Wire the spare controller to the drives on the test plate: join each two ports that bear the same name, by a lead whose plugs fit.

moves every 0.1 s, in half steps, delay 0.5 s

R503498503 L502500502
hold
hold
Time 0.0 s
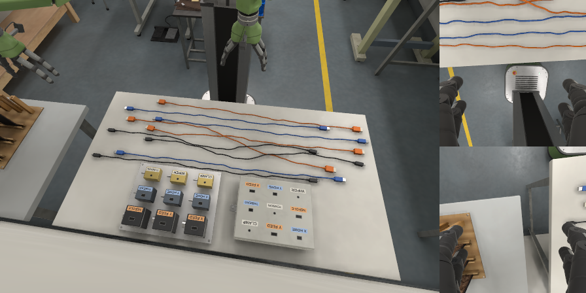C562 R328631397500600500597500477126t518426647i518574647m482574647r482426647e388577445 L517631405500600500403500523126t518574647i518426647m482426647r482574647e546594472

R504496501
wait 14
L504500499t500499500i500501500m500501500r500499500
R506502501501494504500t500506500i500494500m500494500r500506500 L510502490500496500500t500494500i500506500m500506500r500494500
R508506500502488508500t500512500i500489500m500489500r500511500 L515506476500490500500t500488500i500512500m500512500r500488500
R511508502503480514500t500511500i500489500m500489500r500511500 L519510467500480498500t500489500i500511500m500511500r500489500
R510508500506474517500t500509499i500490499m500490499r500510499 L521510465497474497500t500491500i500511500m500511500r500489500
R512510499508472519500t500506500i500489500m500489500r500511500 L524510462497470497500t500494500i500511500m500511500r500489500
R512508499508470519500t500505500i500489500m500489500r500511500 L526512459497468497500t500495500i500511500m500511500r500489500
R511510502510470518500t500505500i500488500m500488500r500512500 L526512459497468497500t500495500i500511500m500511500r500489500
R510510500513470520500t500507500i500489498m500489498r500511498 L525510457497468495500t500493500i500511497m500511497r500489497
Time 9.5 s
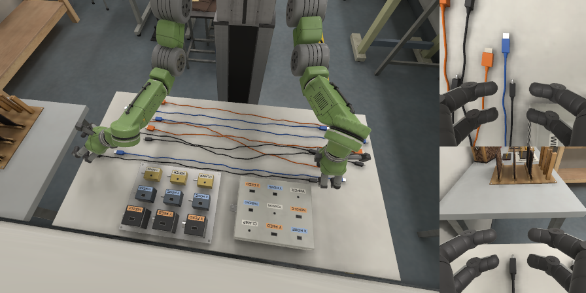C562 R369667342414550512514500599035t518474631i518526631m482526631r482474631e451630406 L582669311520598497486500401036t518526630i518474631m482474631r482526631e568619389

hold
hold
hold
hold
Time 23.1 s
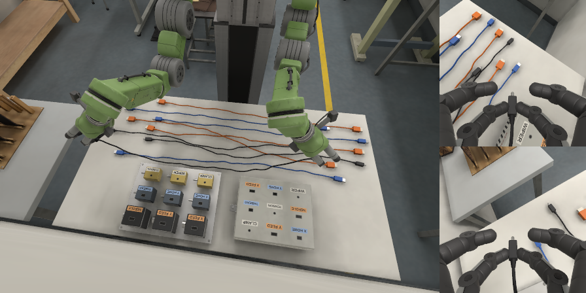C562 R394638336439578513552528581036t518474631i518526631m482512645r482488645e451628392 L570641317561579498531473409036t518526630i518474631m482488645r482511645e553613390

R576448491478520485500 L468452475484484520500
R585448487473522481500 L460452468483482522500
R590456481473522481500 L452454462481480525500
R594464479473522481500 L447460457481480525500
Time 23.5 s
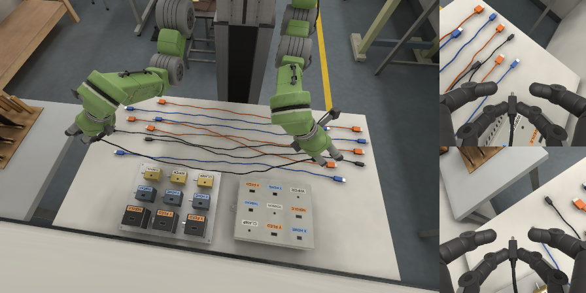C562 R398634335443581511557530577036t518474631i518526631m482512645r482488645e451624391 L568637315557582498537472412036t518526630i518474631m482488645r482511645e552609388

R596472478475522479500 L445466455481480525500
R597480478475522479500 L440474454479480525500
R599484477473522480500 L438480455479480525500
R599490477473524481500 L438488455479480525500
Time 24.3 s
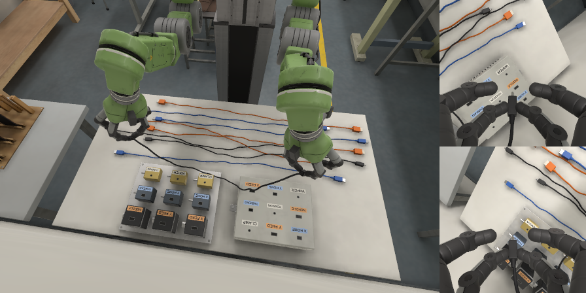C562 R433621327466594495584532544036t518474631i518526631m482512645r482488645e463598398 L548621298531594488568469434036t518526630i518474631m482488645r482511645e548595374

R590536480475522479500 L442526452477478526500
R576560481473522480500 L452546460477478526500
R555584488473522481500 L462566470477480526500
R534600494473522481500 L475582481477480526500
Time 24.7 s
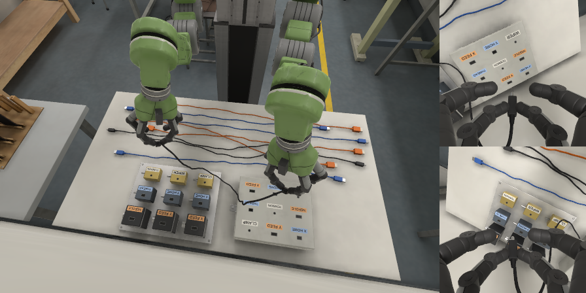C562 R458620320479596480594525521036t518474631i518526631m482512645r482488645e471604398 L533620286515596477584475452036t518526630i518474631m482488645r482511645e543598364

R520606498475522481500 L486592491479482525500
R511608502480516486500 L491598498483484522500
R507602503488510491500 L496598501486488518500
R502590502 L498588502492494508500
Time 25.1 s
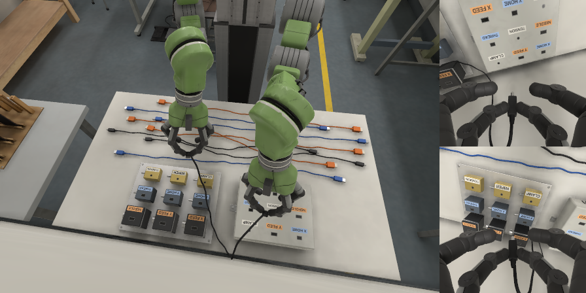C562 R476630315487593465599514501036t518474631i518526631m482512645r482488645e476618402 L521627275503593465594485469036t518526630i518474631m482488645r482511645e542603364

R498572502498502498500 L501570504
R498552502 L500550502498500500500
R498532502 L503534503
R498518502 L503520503
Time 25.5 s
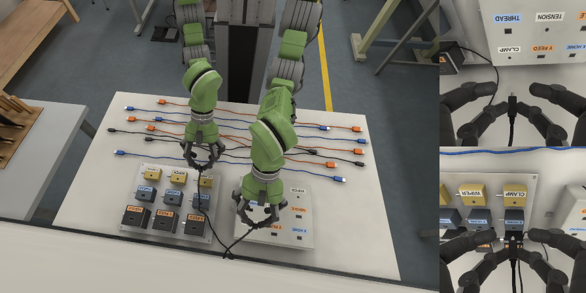C562 R481650314492588453599502487036t518474631i518526631m482512645r482488645e475632411 L517644272494588454598497482036t518526630i518474631m482488645r482511645e544616370

R498508502 L501508504
R500502502
hold
R500498502 L500498502
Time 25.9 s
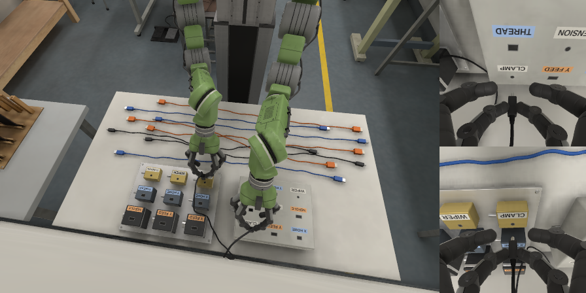C562 R481667314492587451599500485036t518474631i518526631m482512645r482488645e474639417 L517660272492587450599500485036t518526630i518474631m482488645r482511645e546623375

Le497486497
Le497486497
Le497486497
L500496502
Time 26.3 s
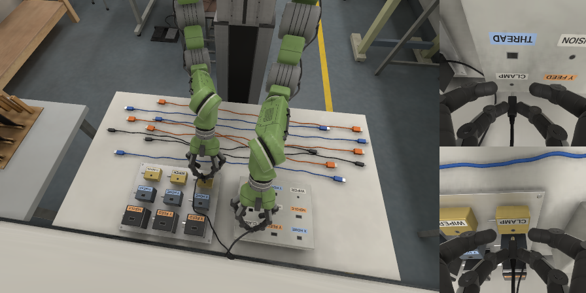C562 R481669314493587451599500485036t518474631i518526631m482512645r482488645e474640417 L517662272492586450599500485036t518526630i518474631m482488645r482511645e546624375

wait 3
R500502502 L499502504
R500508502 L497508507500498498500
R500510500 L497510507
R500510500 L499510504
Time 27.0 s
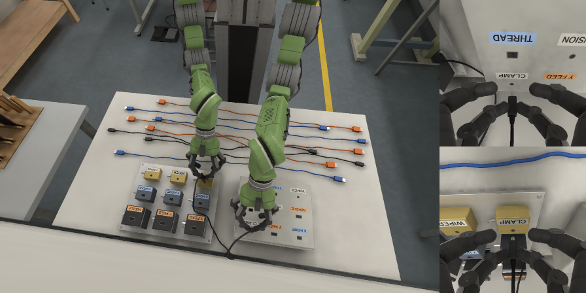C562 R481669314493587451599500485036t518474631i518526631m482512645r482488645e474640417 L517662272492586450599500485036t518526630i518474631m482488645r482511645e546624375

R500508502 L499508504
R500506502 L499506504
R500504502 L500504502
R500504502 L500504502
R500504502 L500504502
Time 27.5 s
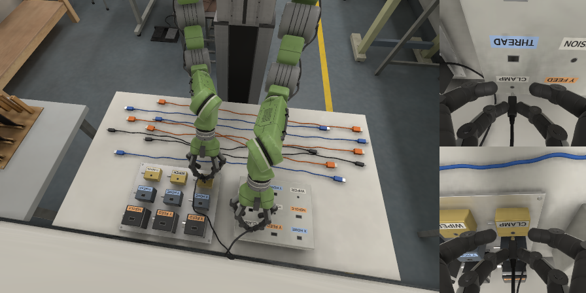C562 R481671314492587451599500485036t518474631i518526631m482512645r482488645e474640417 L517664272493586450599499486036t518526630i518474631m482488645r482511645e545624376

R500506502 L500506502
R500508502 L500508502
R500510502 L500510502
R500514500 L500514500
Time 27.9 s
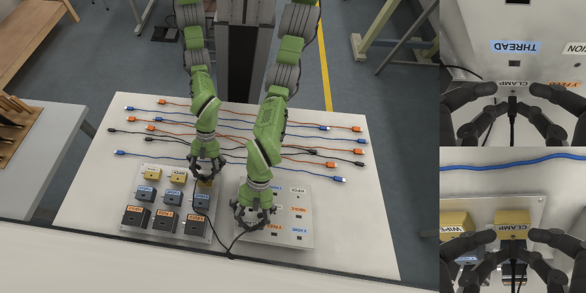C562 R481673314493587451599500485036t518474631i518526631m482512645r482488645e474641418 L517666272493586450599499486036t518526630i518474631m482488645r482511645e545625376

R500518498 L500518500
hold
hold
R498506502 L500504500
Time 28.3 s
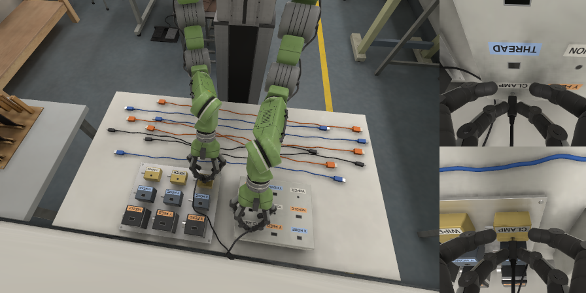C562 R481674314492587451599500485036t518474631i518526631m482511645r482489645e474641418 L517667273493586450599499486036t518526630i518474631m482488645r482511645e546625376

R498498502 L500498502
R500498502 L500498502
L500498502
hold
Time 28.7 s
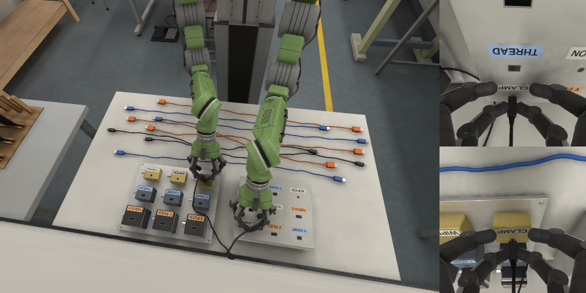C562 R481674313492586450599500485036t518474631i518526631m482511645r482489645e474641418 L517667273493586449599499486036t518526630i518474631m482488645r482511645e546625376

hold
hold
Lm500501498r500500499
Lm500490500r500510500
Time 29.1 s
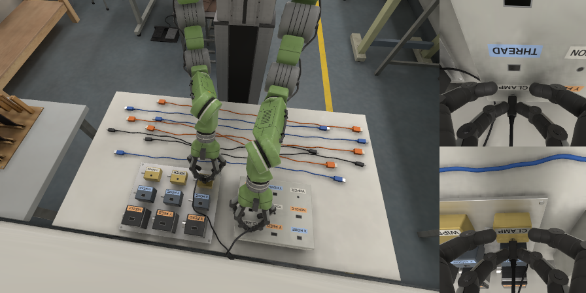C562 R481674313493587451599500485036t518474631i518526631m482511645r482489645e474641418 L517667272493586450599499486036t518526630i518474631m482488645r482511645e546625376

Lm500486499r500513499
Lm500486499r500513499
Lm500499501r500501501
Lm500506502r500495502
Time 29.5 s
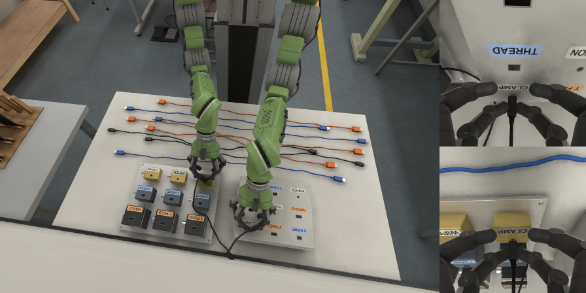C562 R481674314492587451599500485035t518474631i518526631m482511645r482489645e474641418 L517667273493586450599499486036t518526630i518474631m482488645r482511645e546625376

Lm500508502r500493502
Lm500506501r500495501
hold
hold
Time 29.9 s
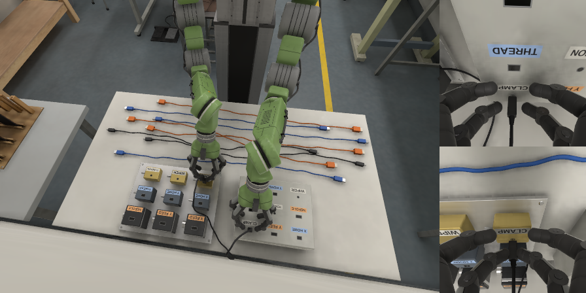C562 R481674314492587451599500485035t518474631i518526631m482511645r482489645e474641418 L517667272493586450599499486036t518526630i518474631m482476644r482522644e546625376

hold
hold
Rm500498498r500502498
Rm500510500r500490500
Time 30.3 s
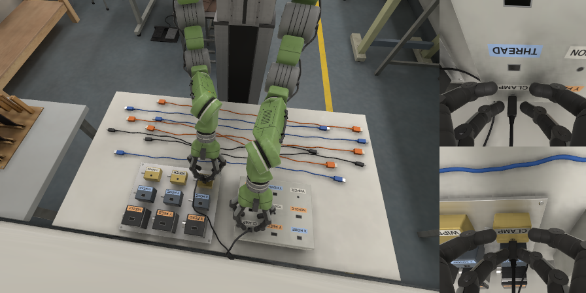C562 R481674314492587451599500485035t518474631i518526631m482511645r482489645e474641418 L517667272493586450599499486036t518526630i518474631m482482647r482518646e546625376

Rm500514499r500487499
Rm500515499r500485499
Rm500502501r500498501
Rm500494502r500505502
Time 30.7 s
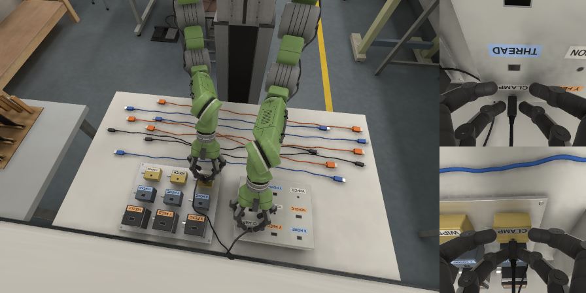C562 R481674314492587451599500485035t518474631i518526631m482512645r482488645e474641418 L517667272493586450599499486036t518526631i518474631m482483647r482517646e546625376

Rm500491502r500508502
Rr500506501
hold
hold
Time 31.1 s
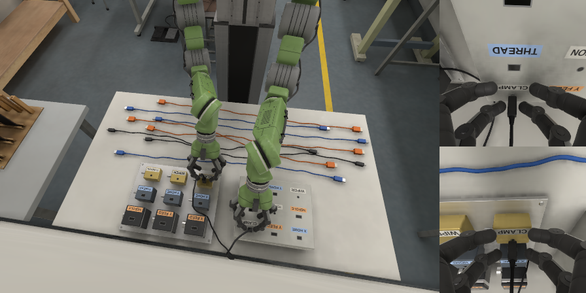C562 R481674314493587451599500485036t518474631i518526631m482525644r482475644e474641418 L517667272493586450599499486036t518526630i518474631m482483647r482516646e546625376

hold
hold
R498490502 L500490502
R498484500498498500500 L498480500502500502500
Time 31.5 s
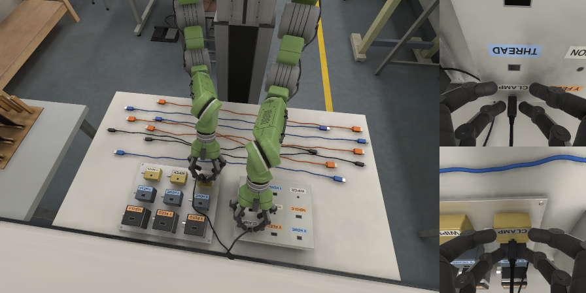C562 R481674314493587451599500485035t518474631i518526631m482517646r482483646e474641418 L517667272493586450599499486036t518526630i518474631m482483647r482516646e546625376

R498480500 L498476498
R498482500 L500478498
R500486500 L502484498
R500490502 L502488500
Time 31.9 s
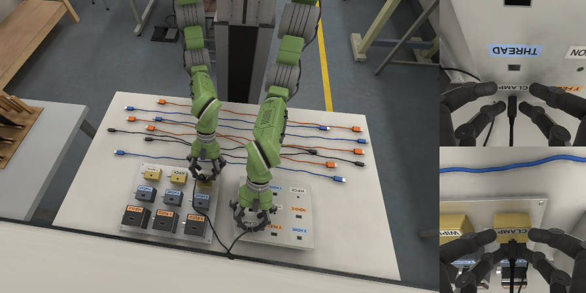C562 R481674314493587451599500485035t518474631i518526631m482516646r482483646e474641418 L517667272493586450599499486036t518526630i518474631m482483647r482516646e546625376

L500494502
hold
hold
Lm500517494r500483494
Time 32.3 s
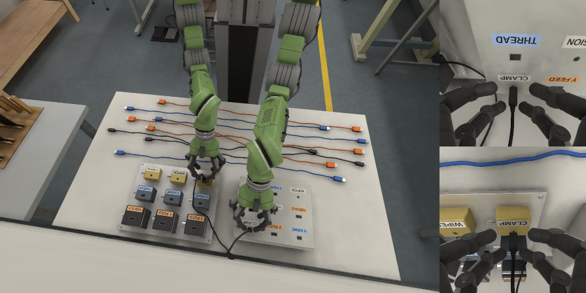C562 R481670313493586450599500486035t518474631i518526631m482516646r482483646e474640417 L516663272493587451599500485036t518526630i518474631m482483647r482516646e545623374

hold
Lr500486495
L500498502m500517492r500483493
Lm500520490r500480491
hold
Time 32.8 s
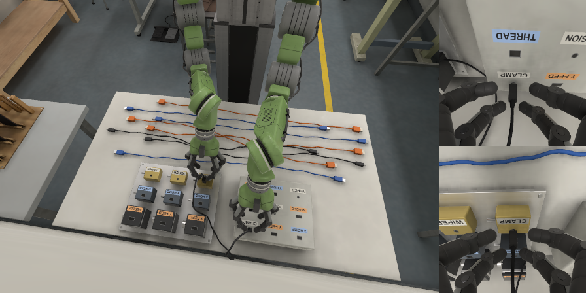C562 R481670313493586450599500486035t518474631i518526631m482516646r482483646e474640417 L516662271493587451599500486036t518526630i518474631m482484647r482516646e545622374

hold
hold
hold
Rm500483494r500517494
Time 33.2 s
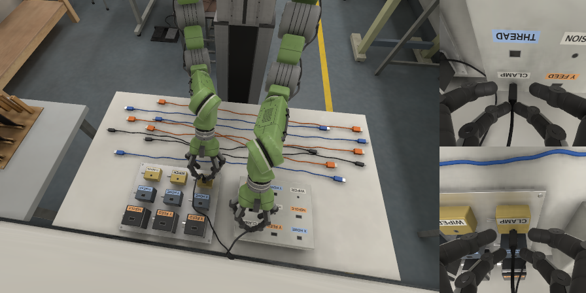C562 R481670313493586450599500486035t518474631i518526631m482516646r482483646e474640417 L516662271493587451599500486036t518526630i518474631m482491645r482508644e545622374

hold
Rr500514495
Rm500483493r500517493
Rm500480491r500520491
hold
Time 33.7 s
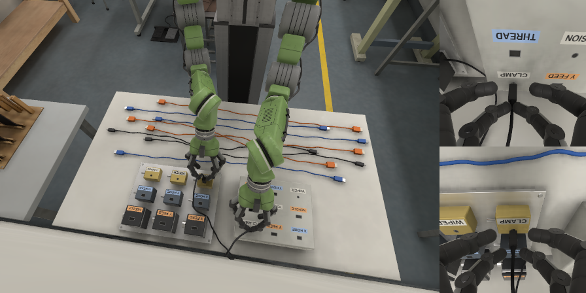C562 R481670313493586450599500486035t518474631i518526631m482516646r482483646e474640417 L516662271493587451599500486036t518526630i518474631m482491645r482508644e545622374

Rr500520490
hold
hold
hold
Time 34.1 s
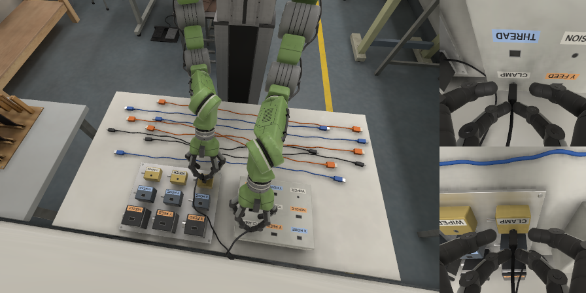C562 R481670313493586450599500486036t518474631i518526631m482509645r482491645e474640417 L516662271493587451599500486036t518526630i518474631m482491645r482508644e545622374

hold
R500500500
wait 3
R502502500 L501500504
R502504500 L503502503498502500500
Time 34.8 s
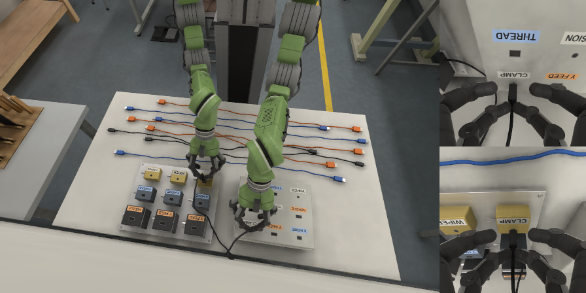C562 R481670313493586450599500486035t518474631i518526631m482509645r482491645e474640417 L516662271493587451599500486036t518526630i518474631m482491645r482508644e545622374

R502512500 L503510503
R502522502 L503518503500500500500
R502530502 L501524504
R500536502 L500532502
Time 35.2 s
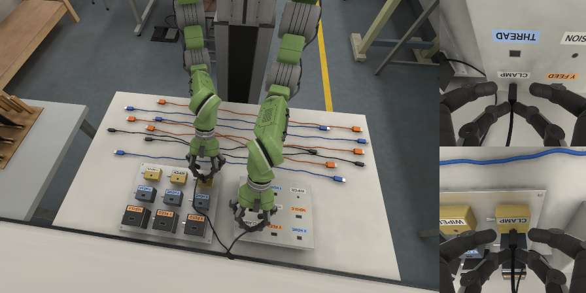C562 R481670313493586450599500486035t518474631i518526631m482509645r482491645e474640417 L516662272493587451599500486036t518526630i518474631m482491645r482508644e545622374

R500542500 L500536500
R500542500 L500540500
R501542504 L500542502
R501540504 L502540502
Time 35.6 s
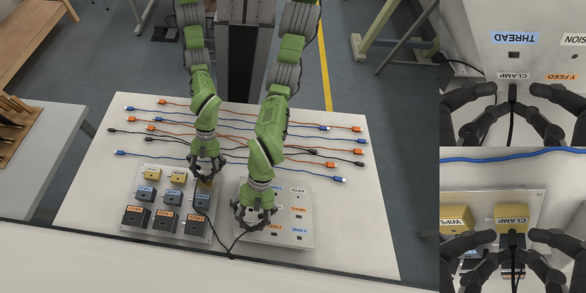C562 R481670313493586449599500486035t518474631i518526631m482509645r482491644e474640417 L517663272492586449599500485036t518526630i518474631m482491645r482508644e546623375

R501530504 L500530502
R501520504 L500520502
R501510504 L500508502
R501502504 L500500502
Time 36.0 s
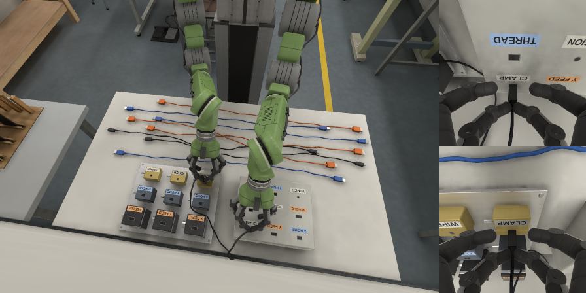C562 R481672312492584447599500485036t518474631i518526631m482508644r482491644e474641417 L517664272492585448599500485036t518526630i518474631m482491644r482508644e546624375

R501500504 L501498504
hold
hold
Lm500501498r500500498
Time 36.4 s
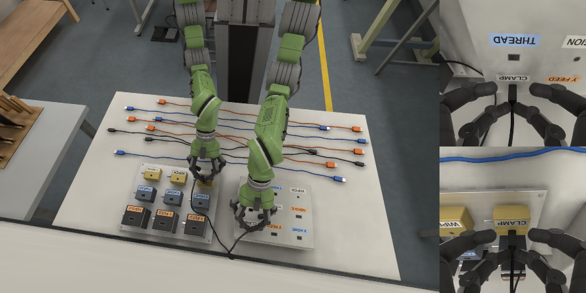C562 R481671312493585449599500486036t518474631i518526631m482508644r482491644e474641417 L517664272492586449599500485036t518526630i518474631m482491644r482508644e546624375

Lm500488498r500513498
Lm500488497r500512497
Lm500487498r500513498
Lm500495502r500505502
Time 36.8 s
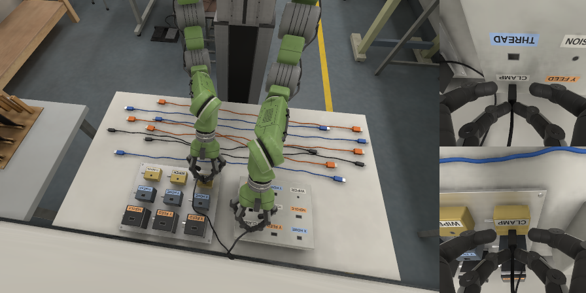C562 R481671312493586450599500486035t518474631i518526631m482508645r482491645e474640417 L517663272492586450599500485036t518526630i518474631m482491645r482508644e546624375

Lm500501504r500500504
Lr500497504
Lm500504502
hold
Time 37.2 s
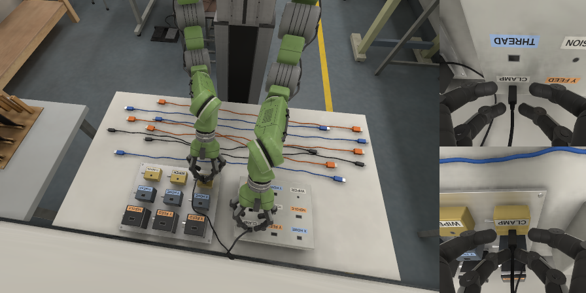C562 R481671312493586450599500486035t518474631i518526631m482508645r482491645e474640417 L517664272492587451599500485036t518526630i518474631m482480642r482519642e546624375

Lr500499501
hold
hold
Rm500500498r500501498
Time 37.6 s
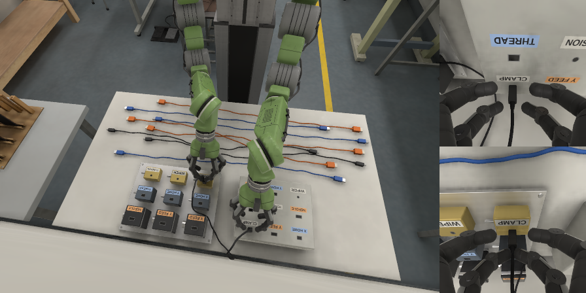C562 R481671312493586450599500486035t518474631i518526631m482508645r482491645e474640417 L517664272492587451599500485036t518526630i518474631m482481646r482519646e546624375

Rm500513498r500488498
Rm500512497r500488497
Rm500514499r500488498
Rm500505502r500495502 L500498502
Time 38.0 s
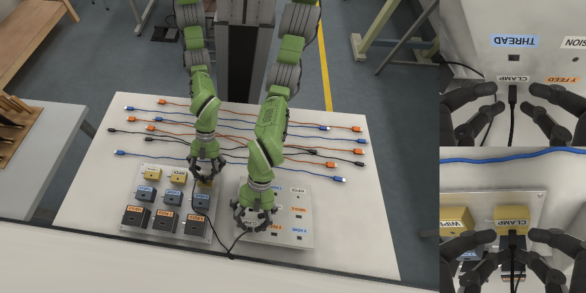C562 R481671312493586450599500486035t518474631i518526631m482508645r482491645e474640417 L517664272492587451599500485036t518526631i518474631m482482646r482519647e546623375

Rm500499504r500500504
R500498502r500503504
Rr500504502
Rm500498501r500503501
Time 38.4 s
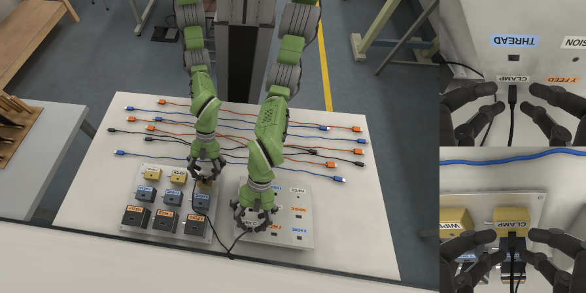C562 R481672313493587450599500486035t518474631i518526631m482518642r482482642e474640417 L517664272492587451599500485036t518526631i518474631m482482646r482518647e546624375

hold
hold
hold
R501480512 L503480512
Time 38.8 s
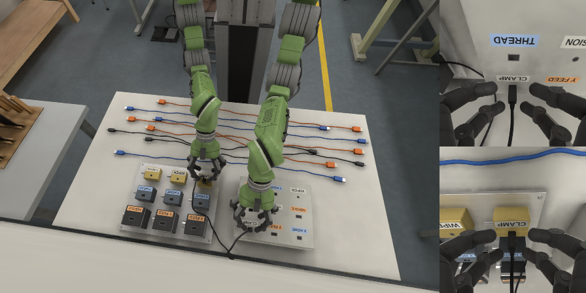C562 R481672313493586450599500486036t518474631i518526631m482520646r482480646e474640417 L517664272492587451599500485036t518526630i518474631m482482646r482518647e546623375

R499462523502498502500 L507460523502502498500
R495444532508494506500 L515444531506508490500
R488432538515488511500 L524436535511514483500
R480430539522482514500 L531436536514520478500
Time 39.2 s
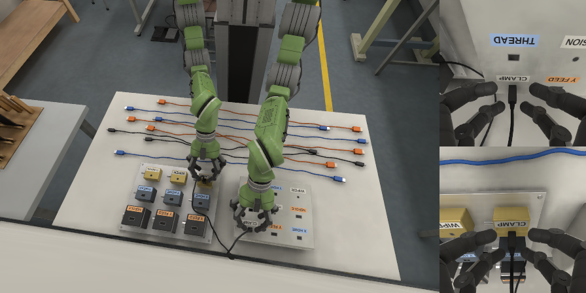C562 R481672313493586450599500486035t518474631i518526631m482518647r482482646e474640417 L517664272492587451599500485036t518526630i518474631m482482646r482518647e546623375

R474432537524480517500 L537440535517522474500
R467434534527480519500 L544444531519522473500
R462436533527478519500 L550448530519524473500
R456440533527478519500 L556452528519524473500
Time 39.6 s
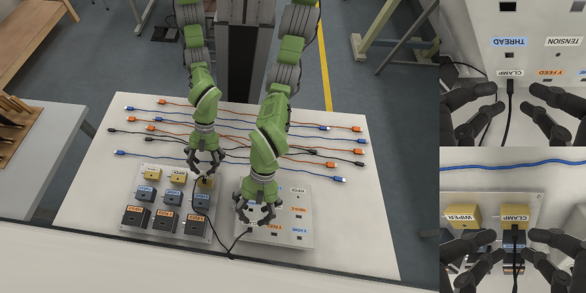C562 R480663317492588453599504489035t518474631i518526631m482518647r482482646e474639417 L519655276494588453598496481036t518526630i518474631m482482646r482518647e546624376

R450444532527478520500 L558456528518524471500
R444452531527478520500e489422496 L562464527518522471500e502482489
R439458528525478519500 L565470526518522471500
R434464525525480519500 L567474522519524473500
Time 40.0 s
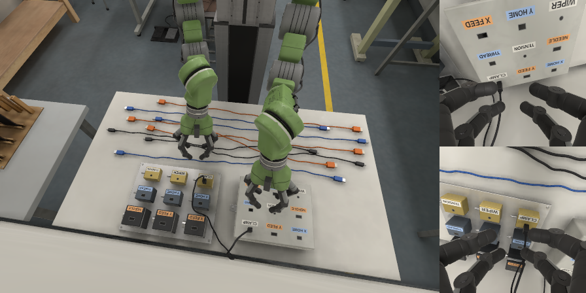C562 R473647326486594469598517508035t518474631i518526631m482518647r482482646e474627412 L529642284505593465590481462036t518526630i518474631m482482646r482518647e546618372

R431470522525480519500 L568480521519524473500
R429478520525478519500 L570488521518522471500
R428484518525478519500 L569492523518522471500
R426490517525480519500 L569496523519524473500
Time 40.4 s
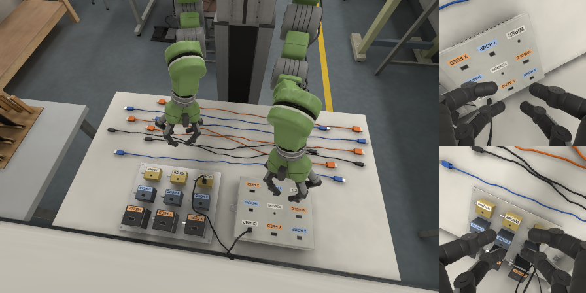C562 R461637333476596483592528528035t518474631i518526631m482518647r482482646e471612412 L542634290519595474577470445036t518526630i518474631m482482646r482518647e548614370

R427494514525480519500 L568502521517524474500
R429502514525478519500 L567508522517522474500
R429508512525478519500 L565512522516522472500
R429514512525478519500 L561516523516522472500
